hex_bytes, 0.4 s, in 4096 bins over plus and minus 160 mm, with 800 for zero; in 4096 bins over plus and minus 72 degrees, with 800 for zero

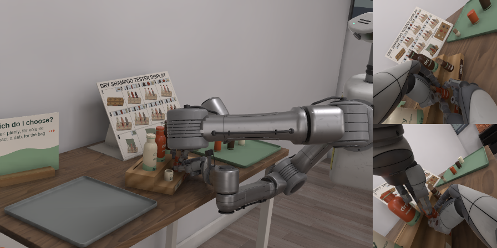R 19 616 1575, -90 26 36, 37 0 93, 10, tips 16 32 134, 17 68 135, 7 49 68, -11 46 60. L 18 583 1576, -28 96 -6, 47 9 -88, 12, tips 16 -37 134, 26 -64 135, 7 -65 135, -11 -44 68. Base. Camera 1497, 2 28 96, 100 -7 0

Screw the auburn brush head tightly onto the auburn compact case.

800800800800800800FFF8008008008008008008008008008008008007F18128048BE83BA99FFF8027DE7F28008167F88008207F68007F37CE800800800
